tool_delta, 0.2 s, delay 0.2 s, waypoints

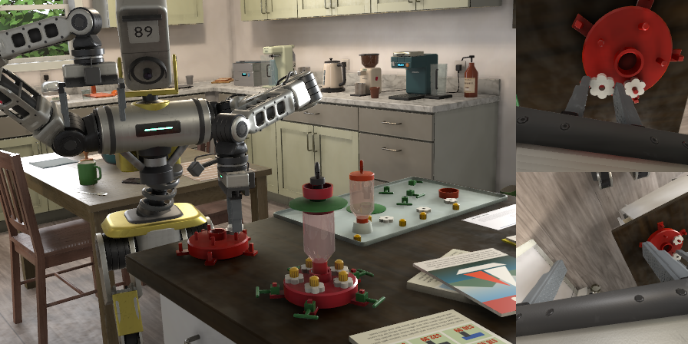R -371 181 1413, 0 100 0, 93 0 36, 110. L -70 413 1331, -1 100 0, -23 0 97, 34. Base. Camera 486, -1 22 98, 100 5 0

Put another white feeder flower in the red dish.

L499500510500500500496 B499500500
